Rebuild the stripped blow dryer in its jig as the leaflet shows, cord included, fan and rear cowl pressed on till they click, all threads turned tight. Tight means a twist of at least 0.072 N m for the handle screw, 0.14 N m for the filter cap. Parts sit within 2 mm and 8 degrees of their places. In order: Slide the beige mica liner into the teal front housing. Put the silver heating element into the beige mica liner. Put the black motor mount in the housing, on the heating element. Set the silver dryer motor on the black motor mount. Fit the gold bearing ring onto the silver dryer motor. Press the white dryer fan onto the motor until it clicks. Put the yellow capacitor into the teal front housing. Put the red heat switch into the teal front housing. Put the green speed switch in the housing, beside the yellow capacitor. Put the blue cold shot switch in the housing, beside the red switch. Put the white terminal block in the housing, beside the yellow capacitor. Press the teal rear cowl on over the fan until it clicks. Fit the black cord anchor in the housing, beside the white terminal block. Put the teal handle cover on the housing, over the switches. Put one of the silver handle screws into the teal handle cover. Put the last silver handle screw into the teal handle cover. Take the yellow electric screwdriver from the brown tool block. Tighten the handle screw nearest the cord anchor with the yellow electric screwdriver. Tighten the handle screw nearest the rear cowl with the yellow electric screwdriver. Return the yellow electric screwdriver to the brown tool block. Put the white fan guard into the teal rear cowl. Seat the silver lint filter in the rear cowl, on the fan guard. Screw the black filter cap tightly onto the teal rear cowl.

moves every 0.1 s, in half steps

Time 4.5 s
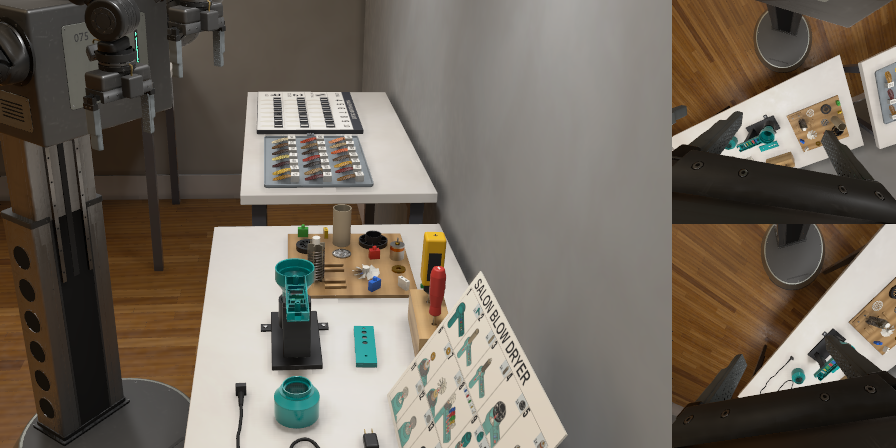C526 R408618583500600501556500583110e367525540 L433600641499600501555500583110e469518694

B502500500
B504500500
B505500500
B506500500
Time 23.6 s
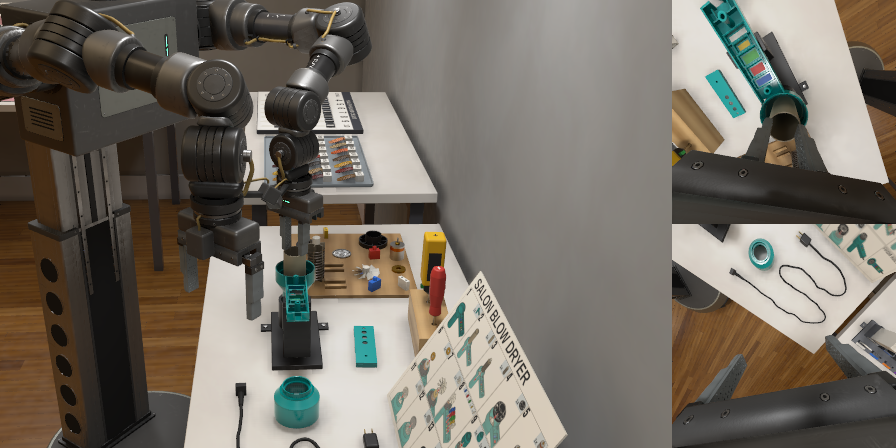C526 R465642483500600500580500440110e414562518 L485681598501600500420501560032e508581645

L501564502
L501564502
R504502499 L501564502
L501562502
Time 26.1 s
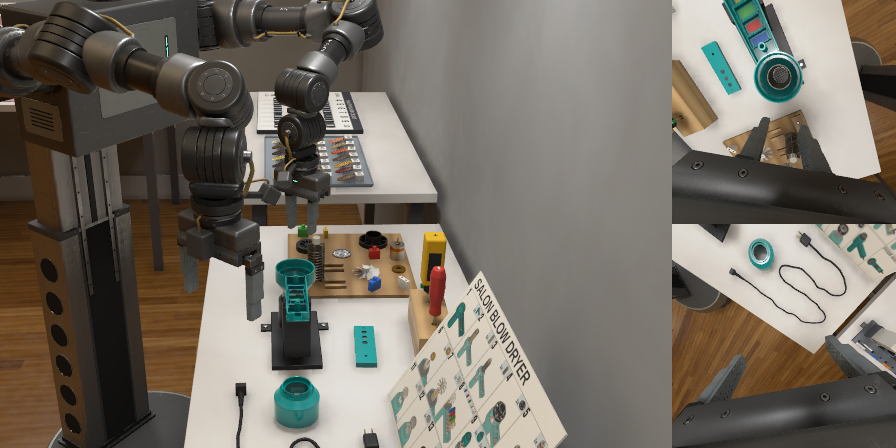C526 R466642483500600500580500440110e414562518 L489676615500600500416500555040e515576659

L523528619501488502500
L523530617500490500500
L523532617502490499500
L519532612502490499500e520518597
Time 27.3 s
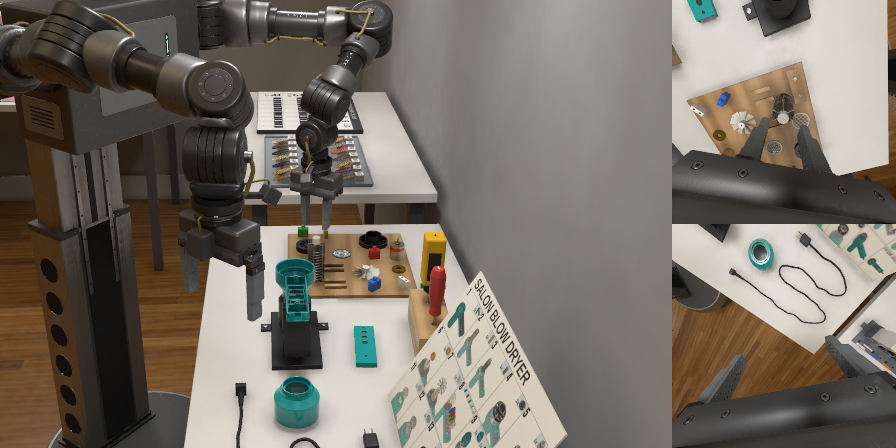C526 R466642483500600500580500440110e414561517 L495689647500600500411500546040e523586689

hold
hold
L500500500
L500510500500500500495
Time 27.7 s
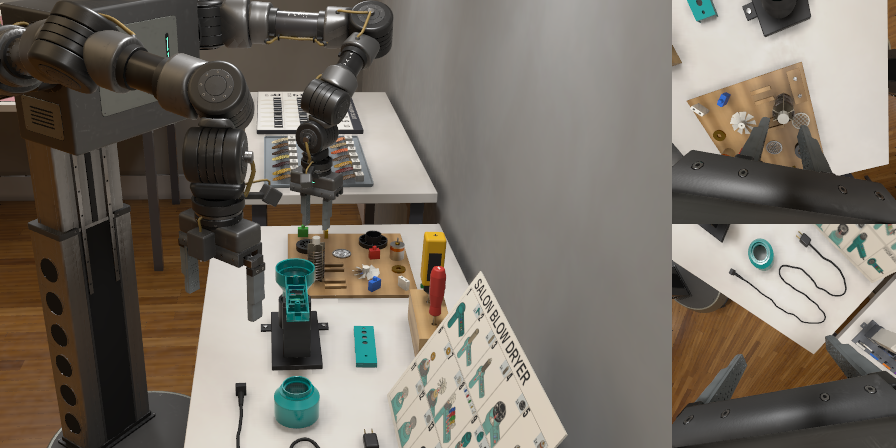C526 R466642483500600500580500440110e414561518 L495690647500600500411500546040e523586689

L502528499
L502542499
L503546501500502500495
L500536500
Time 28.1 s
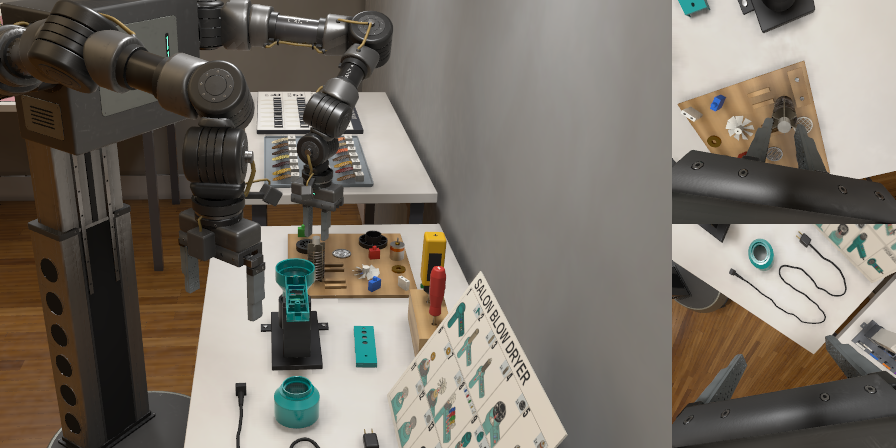C526 R466642483500600500580500440110e414561517 L496697647500600500411500546031e523592689

L500520500500500500497
L500508500
hold
hold
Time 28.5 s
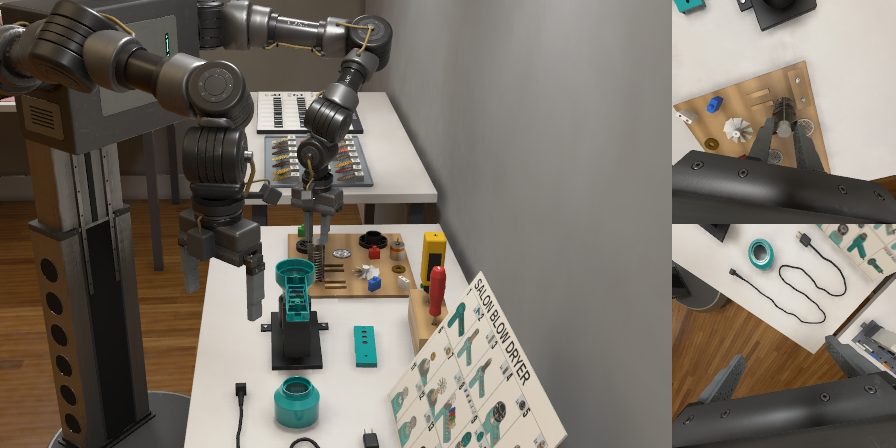C526 R466642483500600500580500440110e414561517 L496699647500600500411500546028e523594688

L500500500500500500495
hold
L500500500500500500495
hold
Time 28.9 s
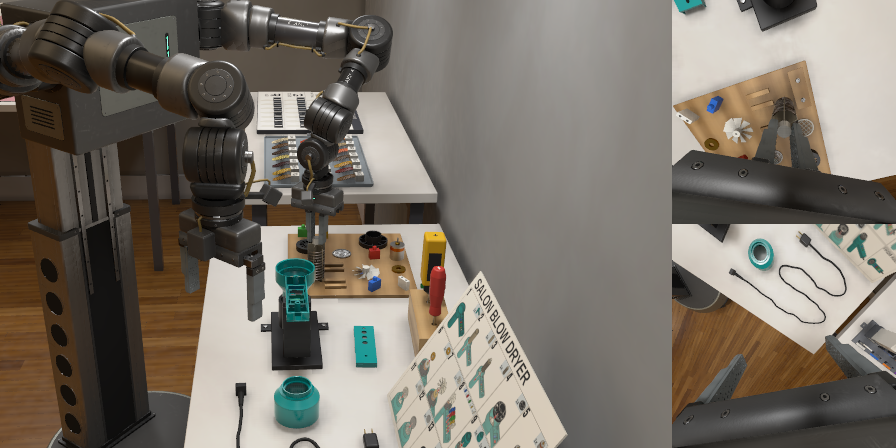C526 R466642483500600500580500440110e414561517 L496699647500600500411500546018e523594688

L500500500500500500495
hold
hold
hold
L499474498500500500495
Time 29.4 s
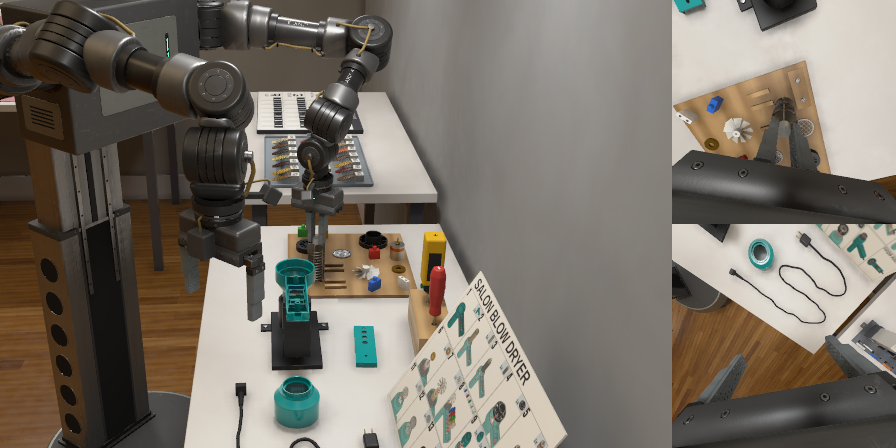C526 R466642483500600500580500440110e414561517 L496699647500600500411500546016e523594688

L498444494
L496416482500500500504
L491408469e498422475
L488408449e490424455
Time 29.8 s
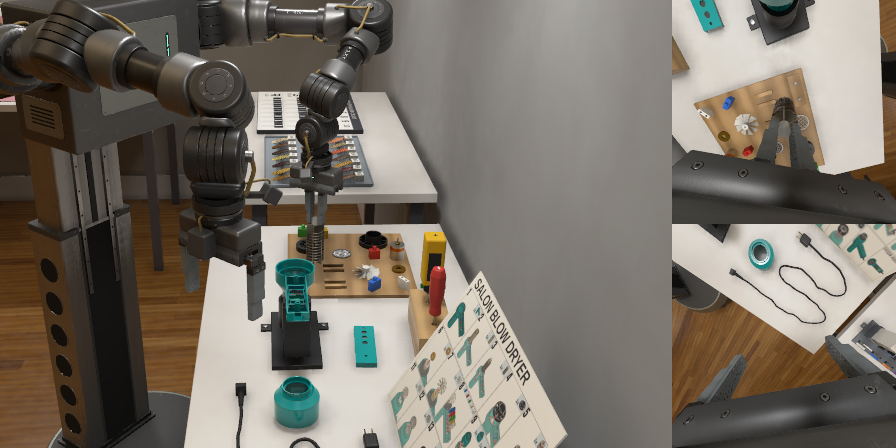C526 R466642483500600500580500440110e414561517 L495683643500600500411500546016e523584687

L487416433e486432443
L484430419500498500500e480448433
L483438411e474452422
L480448407500498500500
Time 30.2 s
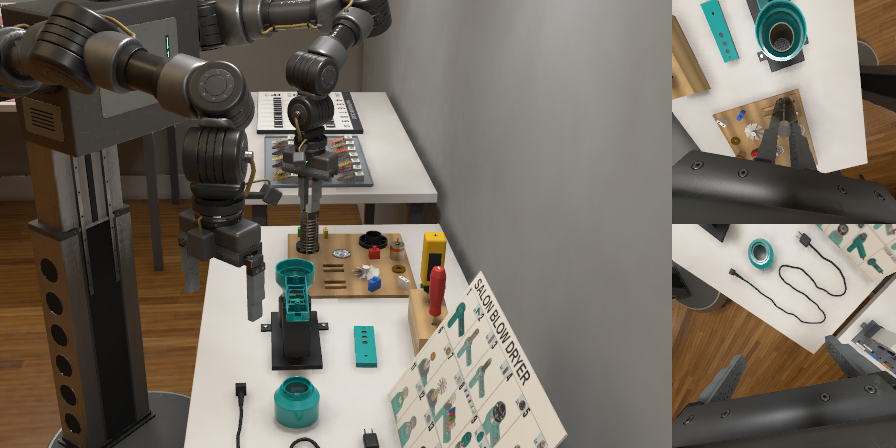C526 R466642483500600500580500440110e414562518 L492670627500600500411500545016e520572674

L480448407500498500500
L481448405
L481450405500498500500
L481458405
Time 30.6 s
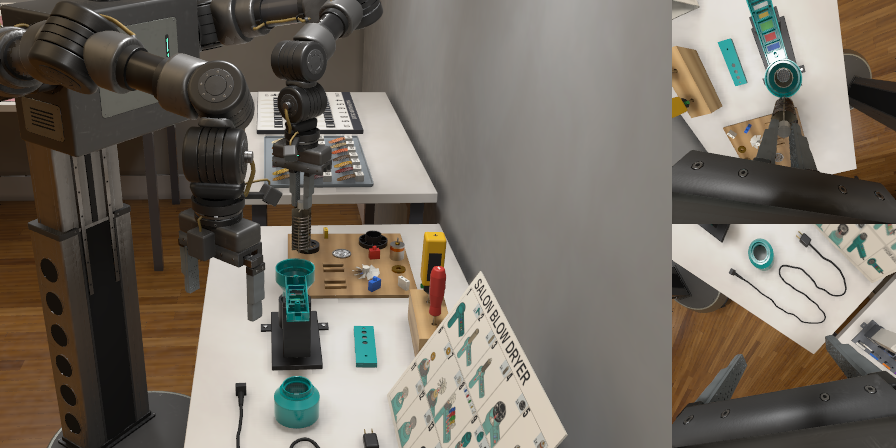C526 R466642483500600500580500440110e414562518 L488660608500600501410499544016e513565659

L481472411498498501500
L487502441
L494526472
L500530494
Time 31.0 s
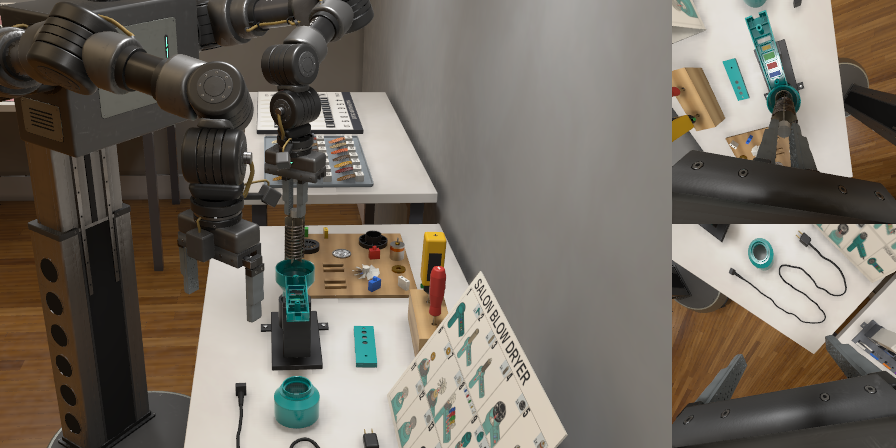C526 R466642483500600500580500440110e414562518 L486661598500600500410500543016e508566649

L501520502
L501508502
hold
L500500500
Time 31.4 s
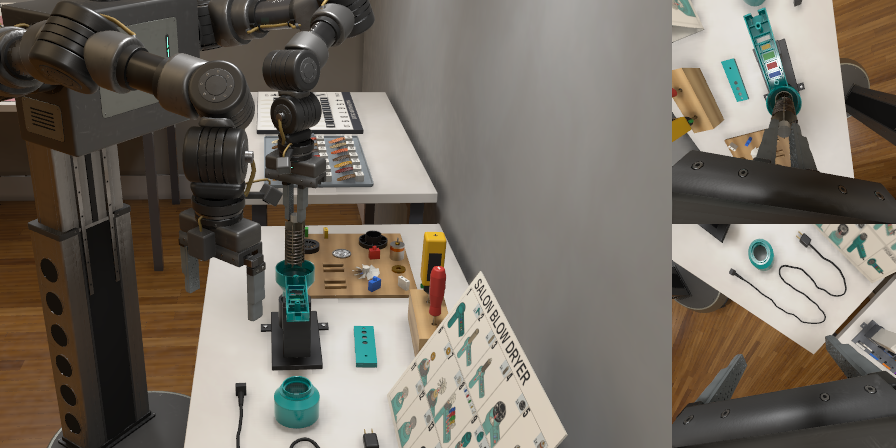C526 R466642483500600500580500440110e414562518 L486662598500600500410500543016e508568649

hold
hold
hold
L501518502502498499500
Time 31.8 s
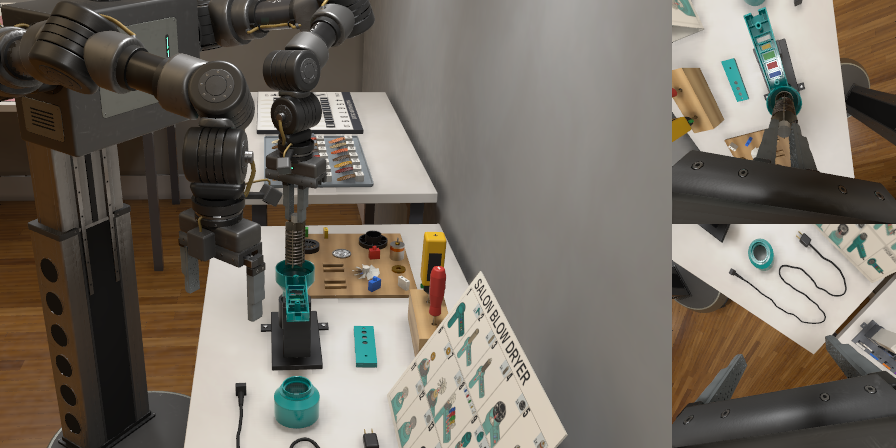C526 R466642483500600500580500440110e414562518 L486663598500600500410500543016e508568649

L498536501501498497500
L498550501501500497500
L500548500e498528488
L500538500
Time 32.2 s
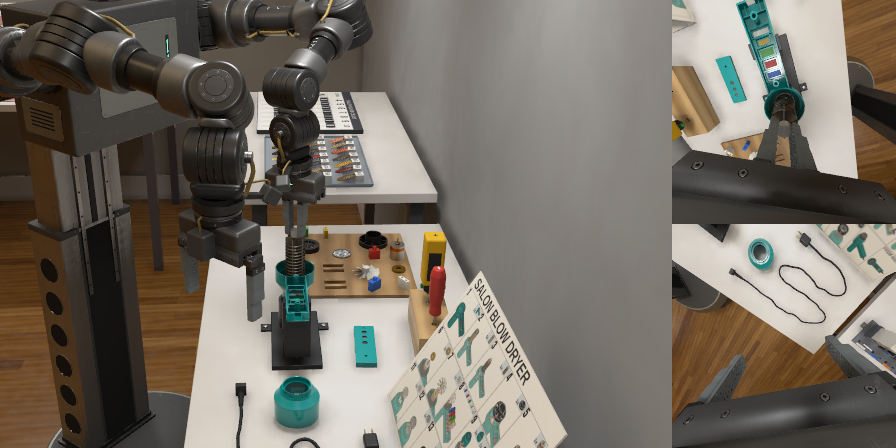C526 R466642483500600500580500440110e414562518 L486672598501600501410500543016e508573647

L500532500
L498544501
L499562503
L500574500
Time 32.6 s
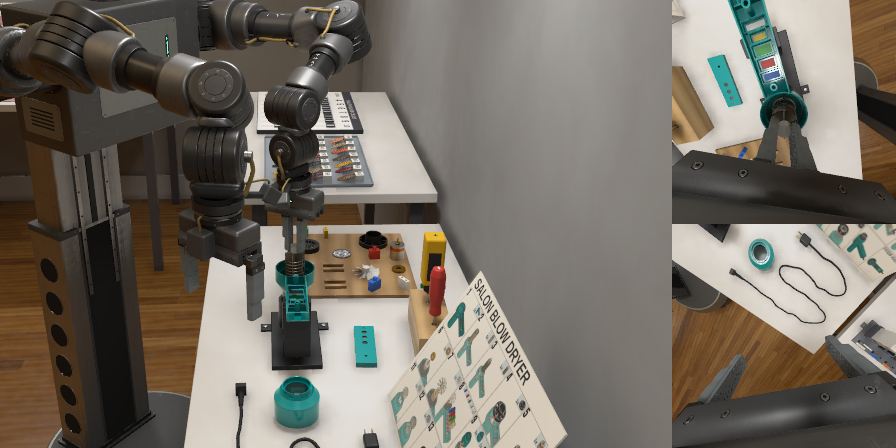C526 R466642483500600500580500440110e414562518 L486681598501600500410501543016e508579645

L502576499
L500578500
L499572503
L499550503
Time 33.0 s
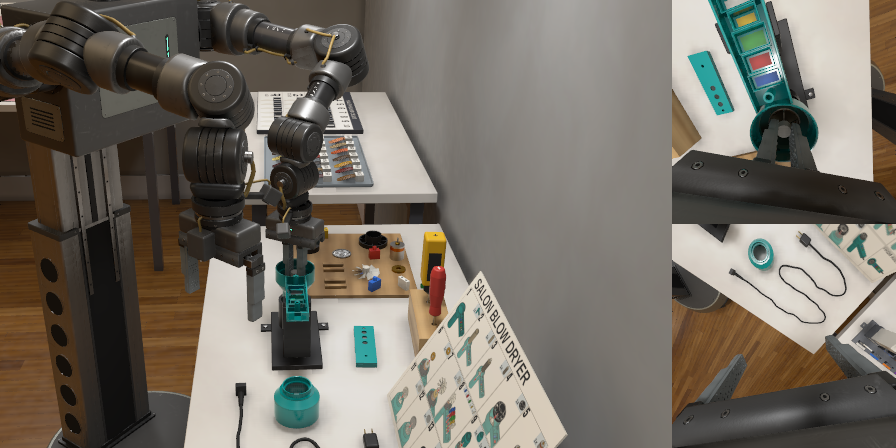C526 R466642483500600500580500440110e414562518 L486696598501600501410500543016e507591643

L500522500
hold
hold
hold
hold
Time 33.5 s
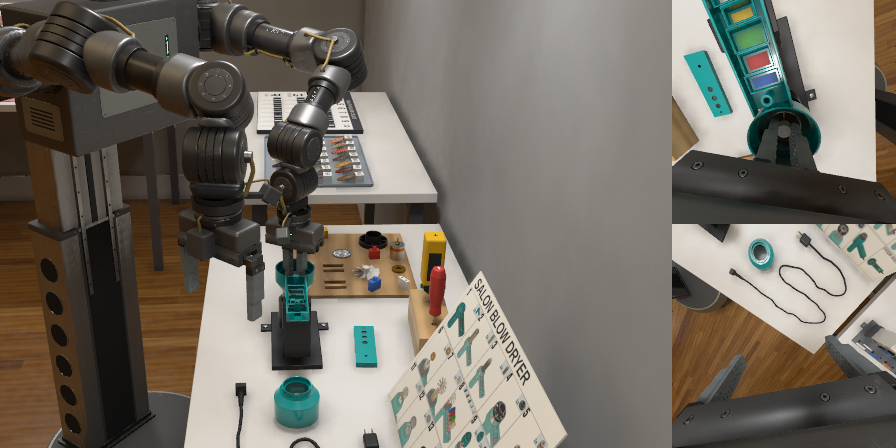C526 R466642483500600500580500440110e414562518 L486697598501600501410501543016e507593643

L500502500500500500511
hold
hold
hold
L501484502
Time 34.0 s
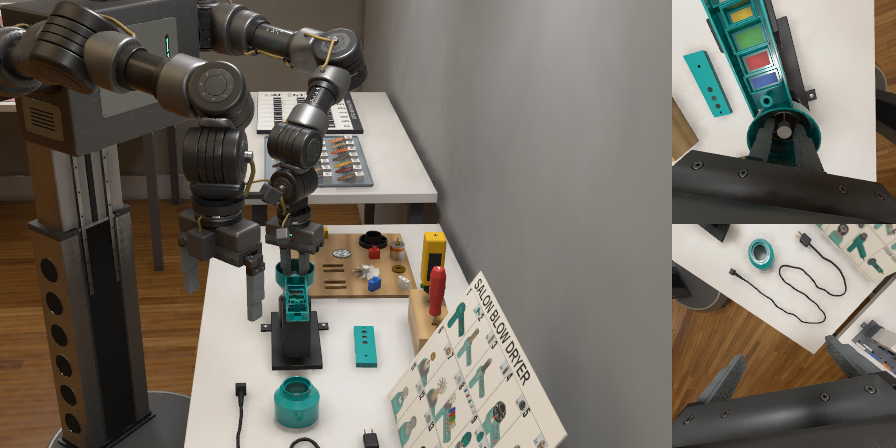C526 R466642483500600500580500440110e414562518 L486698598501600501410501543027e506593643

L501458502
L502428506
L500406513
L501402533e520418538
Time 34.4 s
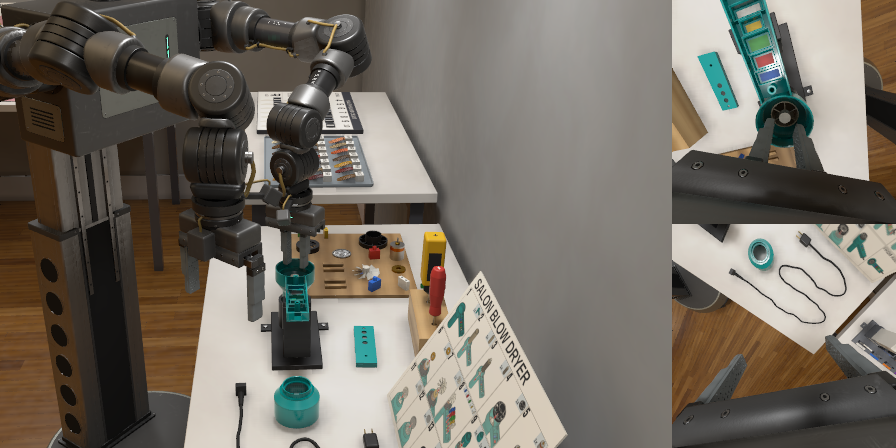C526 R466642483500600500580500440110e414562518 L486686599501600500410501543027e508584645

L505416562
L510450588501500502534
L514488603
L520518610
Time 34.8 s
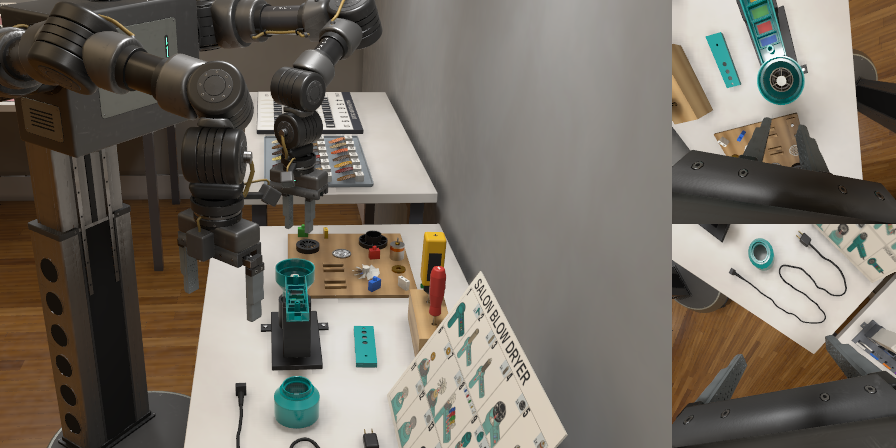C526 R466642483500600500580500440110e414562518 L487675614501600500410501543043e515575659

L526534610502502499500
L533538605
L538538601
L544536599501500502500e521522601
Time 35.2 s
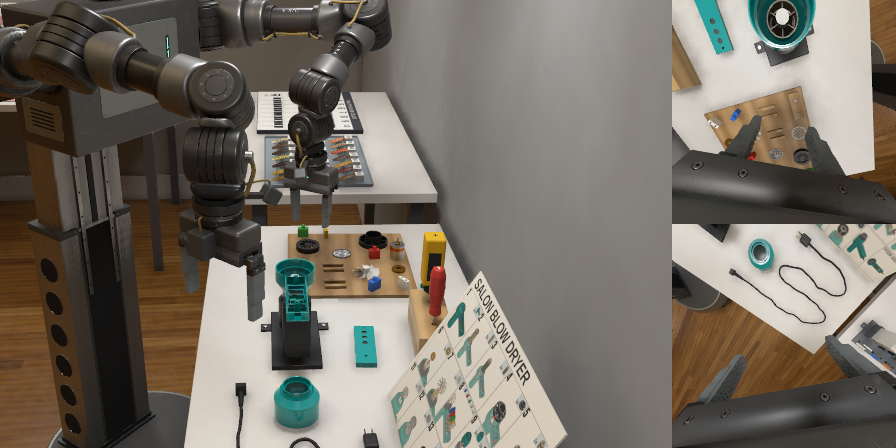C526 R466642483500600500580500440110e414562518 L494681634501600501410501544061e521580677

L548536600501502502500e516516605
L551536596e511526615
L554536593e505542621
L558538592
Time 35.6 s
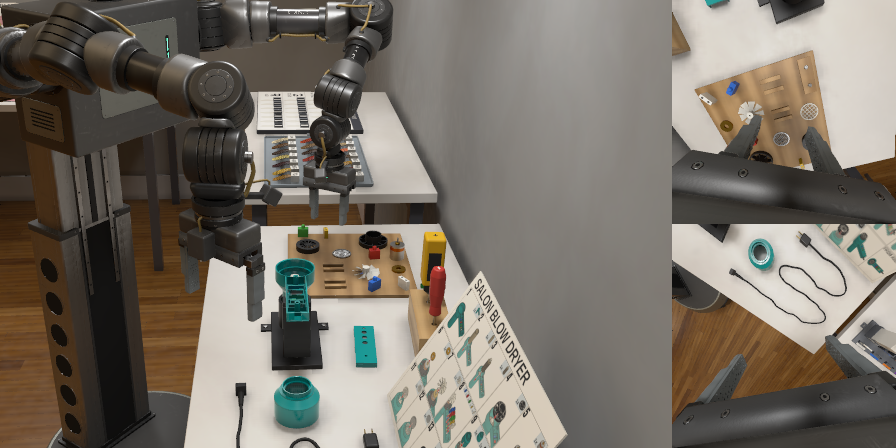C526 R466642483500600500580500440110e414562518 L503689653500600501411500545061e524585699

L561536593
L560538591e483530608
L560536591500502500500e477530604
L561536593
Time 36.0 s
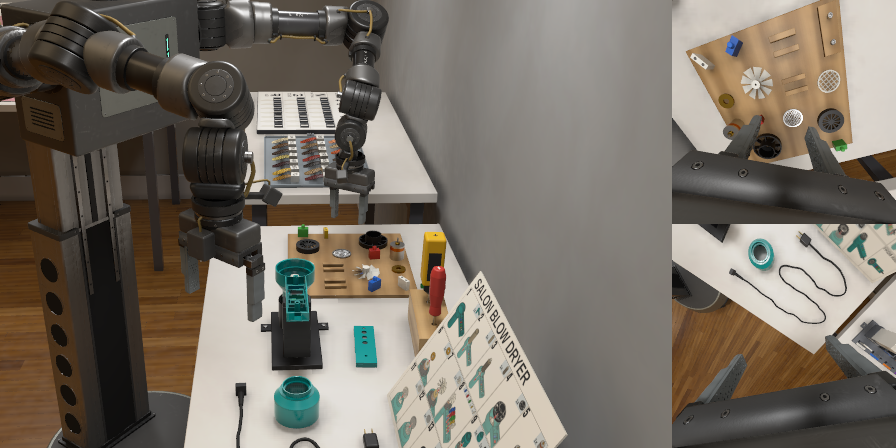C526 R466642483500600500580500440110e414562518 L515696671500600501411499545061e521592721

L560536591
L560536591
L559536589
L548538574e478522546
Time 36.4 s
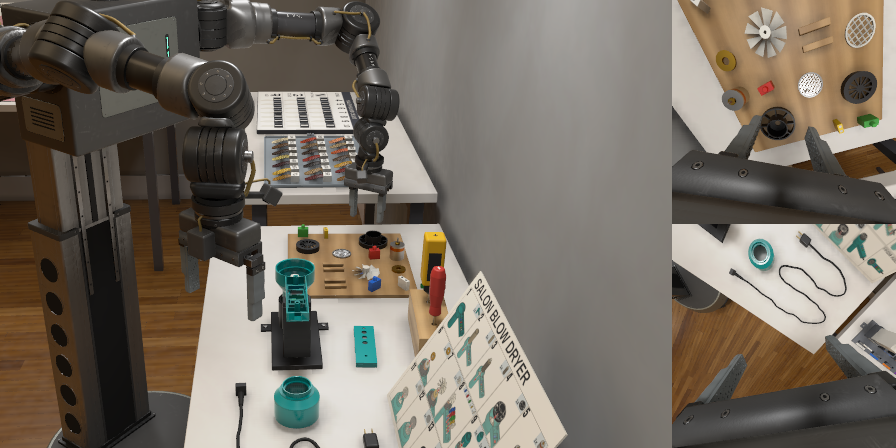C526 R466642483500600500580500440110e414562518 L527703689500600501411499545061e516594735

L529544547e485532524
L514540521e494526506
L504524505
L499510498
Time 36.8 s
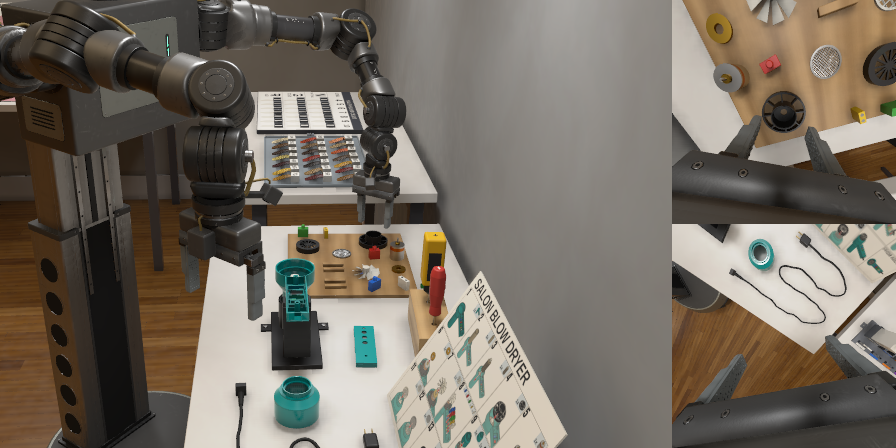C526 R466642483500600500580500440110e414562518 L531711696500600501411499546061e514599737

L499504498
hold
hold
hold
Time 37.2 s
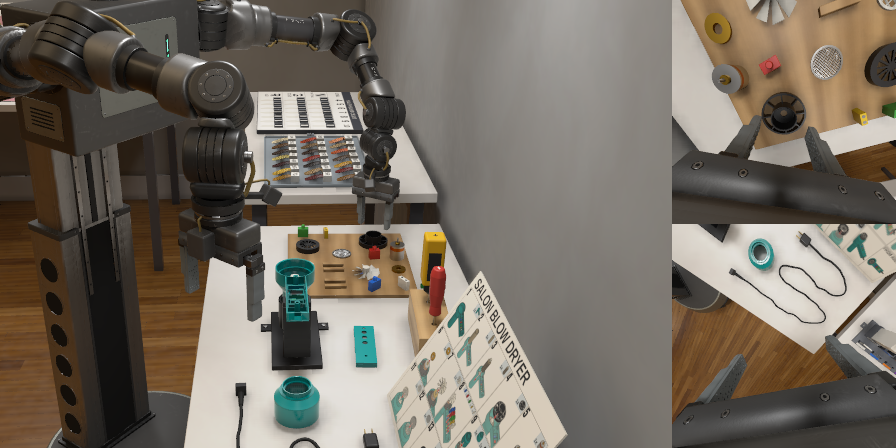C526 R466642483500600500580500440110e414562518 L531711696500600501411500545061e514600737

hold
hold
L499518498500502500495
L499536498
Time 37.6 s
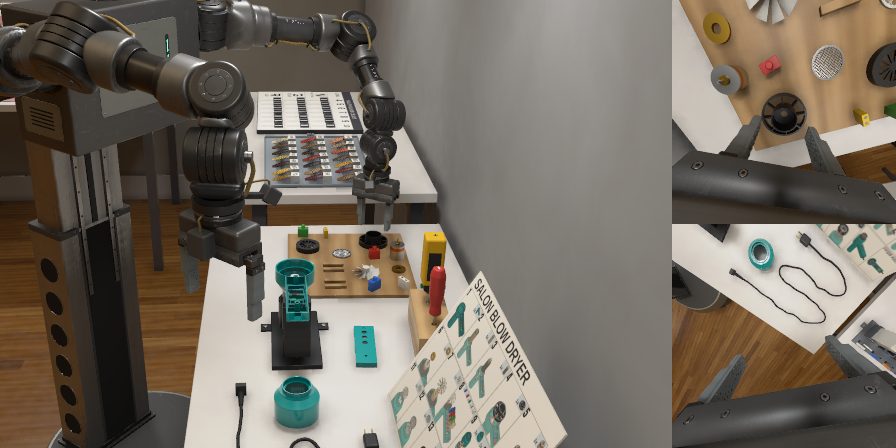C526 R466642483500600500580500440110e414562518 L531713696500600501411500546057e514600736

L500546500
L500540500497500499495
L500526500
L499514498
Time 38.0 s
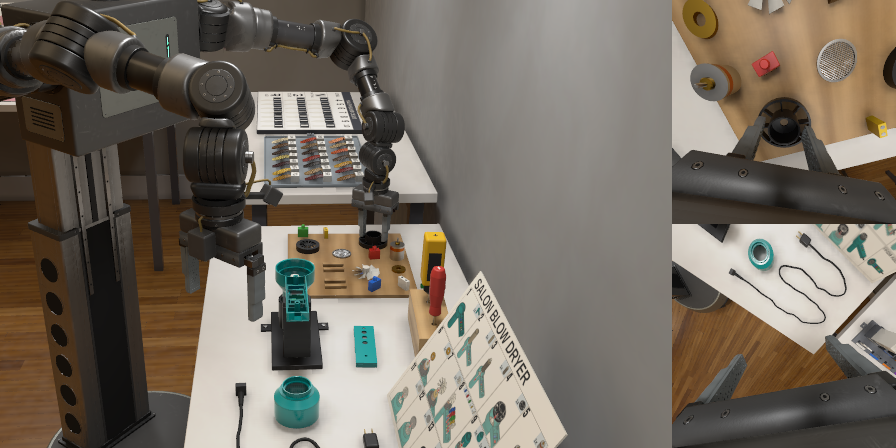C526 R466642483500600500580500440110e414562518 L531720696500600500411500546051e514605734

L499504498
hold
hold
L500500500500500500495
hold
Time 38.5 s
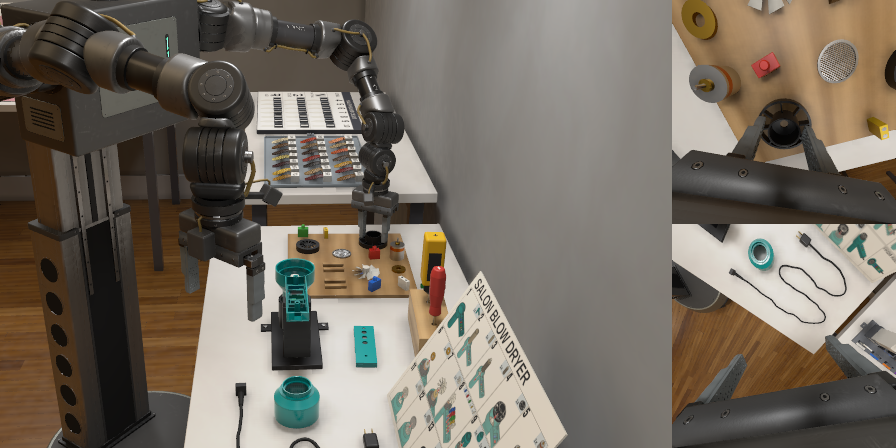C526 R466642483500600500580500440110e414562518 L531721695500600500411500546051e515605734

hold
L500498500500500500495
hold
L500500500500500500495
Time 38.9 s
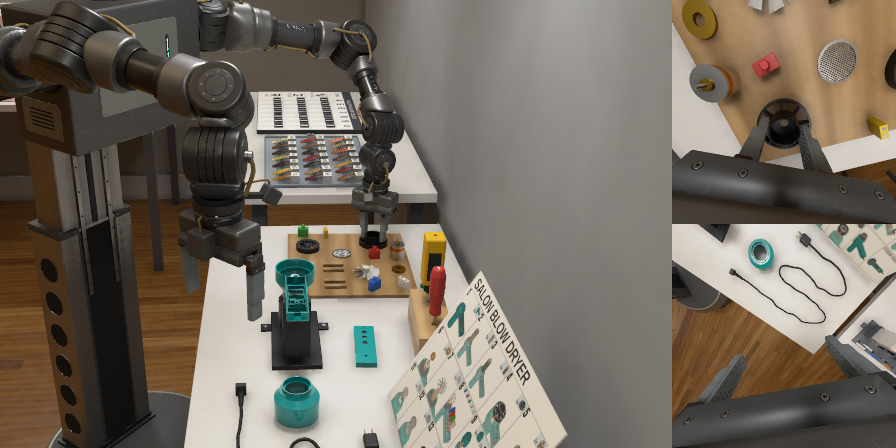C526 R466642483500600500580500440110e414562518 L531720695500600500411500546041e515605734

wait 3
L498500501500500500495
hold
hold
L500500500500500500504
L500494500
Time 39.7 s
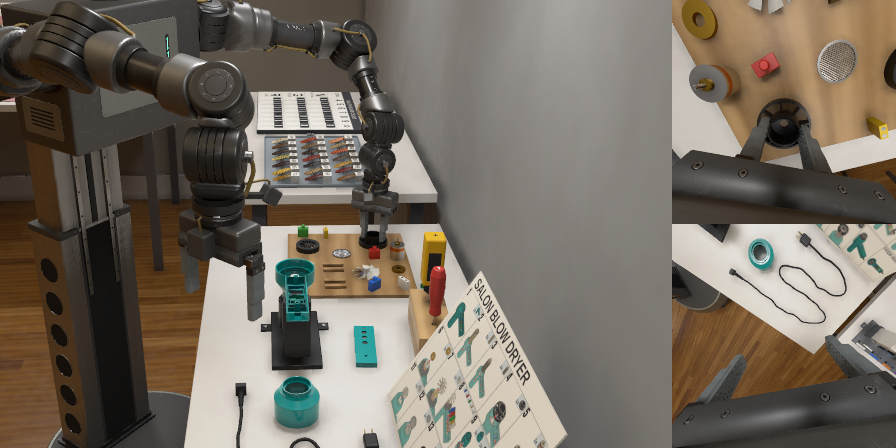C526 R466642483500600500580500440110e414562518 L531720695500600500411500546040e514605734

L498470494
L493442486
L481424460
L468424433
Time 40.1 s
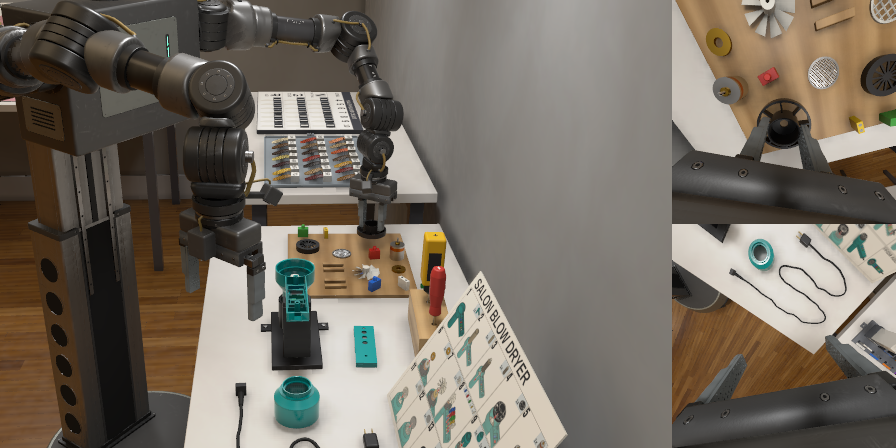C526 R466642483500600500580500440110e414562518 L529709691501600499411501546040e514600736

L459440408
L452456396e530484423
L450464390
L448466391501498502500
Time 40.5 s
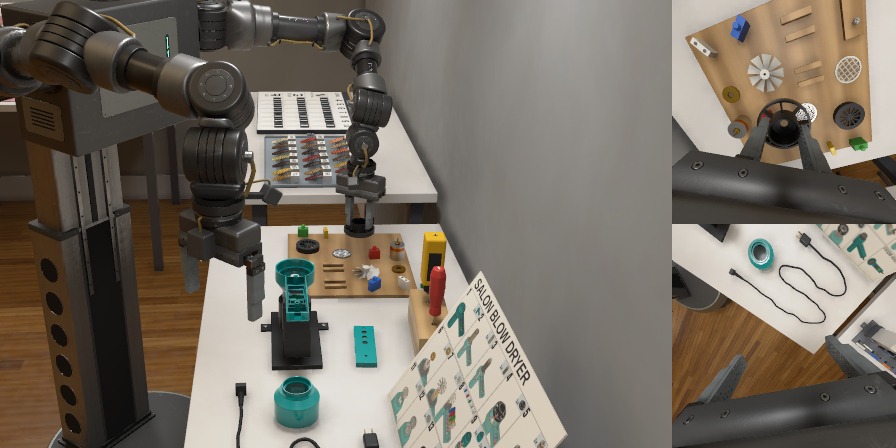C526 R466642483500600500580500440110e414562518 L520700670500600500411501546040e520597723

L448466391
L447466394500498500500
L449466393
L448466391
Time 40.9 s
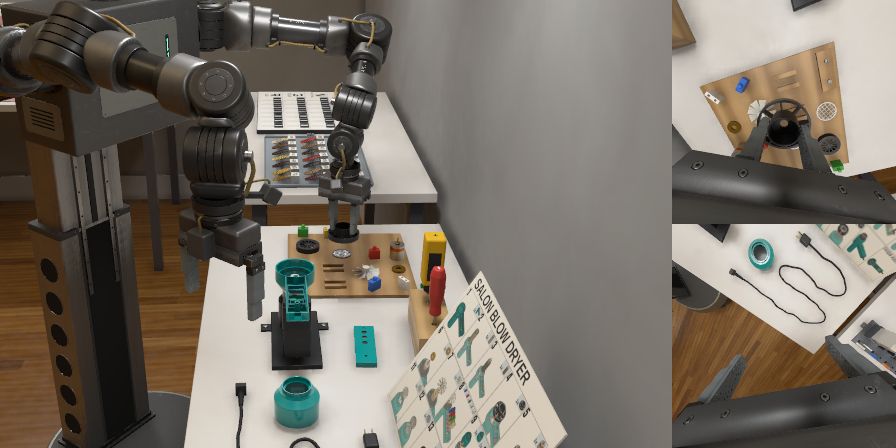C526 R466642483500600500580500440110e414562518 L510694649501600500411501545040e523596704

L448466389e500484381
L448466391e493478379
L449466393500498500500
L449466393
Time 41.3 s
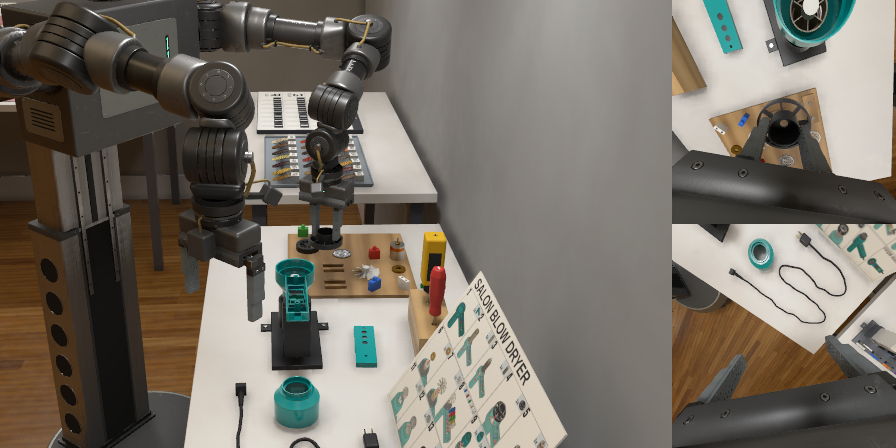C526 R466642483500600500580500440110e414562518 L500687628500600500410500544040e522592680

L449466393
Re500498500 L449466393e464462388
L449466393e455454386
L451470399500498500500
